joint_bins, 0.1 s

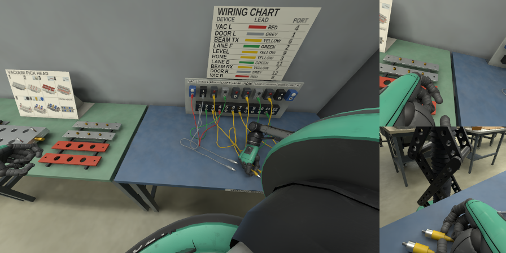R joints -7 65 -18 77 99 -99 -96, 165 -441 0, -56 -7 -83, -12 99 0, 1, tips 17 34 106, 19 58 108, 6 43 69, -10 40 61, -21 40 55. L joints 28 67 -29 87 121 -59 -3, 481 289 224, -22 -73 -65, -97 24 5, 11, tips 18 -28 106, 17 -65 108, 6 -43 74, -10 -40 66, -21 -39 60. Torso joints 386. Base. Head -28 45. Camera 79 -38 596, 61 -33 -72, -47 -88 1

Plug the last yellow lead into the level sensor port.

128 128 128 128 128 128 128 0 128 128 128 128 128 128 128 128 127 128 129 127 128 128 127 128 128 128 128 128 128 128 32 128 128 128 128 128 128 128 128 128 128 128 128 128 128 128 128 128 128 128 128 128
